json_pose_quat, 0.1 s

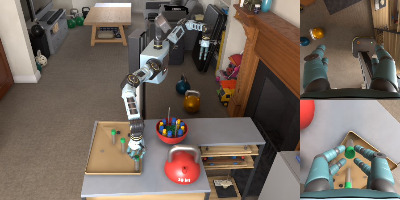R 157 -771 112, 0 0 -100, -60 -80 0, 19, tips 19 -19 130, 19 17 129, -19 17 129, -19 -17 129. L 366 271 307, 0 0 -100, 0 -100 0, 112, tips 19 66 131, 19 -66 131, -19 -66 131, -19 66 131. Base. Camera 504 -1710 1158, -24 80 -56, 96 30 2
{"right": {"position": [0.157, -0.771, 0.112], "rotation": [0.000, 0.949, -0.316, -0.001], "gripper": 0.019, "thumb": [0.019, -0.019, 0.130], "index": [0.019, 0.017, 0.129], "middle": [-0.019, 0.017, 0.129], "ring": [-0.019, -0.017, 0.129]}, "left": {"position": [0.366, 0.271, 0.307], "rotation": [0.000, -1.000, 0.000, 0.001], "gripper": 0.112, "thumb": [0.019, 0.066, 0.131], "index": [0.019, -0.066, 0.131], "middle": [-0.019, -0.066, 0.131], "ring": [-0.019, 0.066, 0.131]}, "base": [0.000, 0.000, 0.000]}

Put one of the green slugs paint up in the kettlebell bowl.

{"right": {"position": [0.156, -0.770, 0.096], "gripper": 0.002, "thumb": [0.019, -0.015, 0.129], "index": [0.019, 0.011, 0.127], "middle": [-0.019, 0.012, 0.127], "ring": [-0.019, -0.012, 0.127]}}
